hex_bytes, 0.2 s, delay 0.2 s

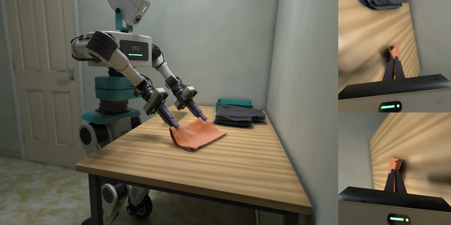R 27 265 917, 60 64 -47, -51 77 39, 5. L 171 272 1071, 60 65 -47, 51 -76 -39, 5. Base. Camera 1120, 0 22 98, 100 -2 0

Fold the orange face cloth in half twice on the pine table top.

80485880C7DC7FC802F257FB7B780A82880980AFAC800800800
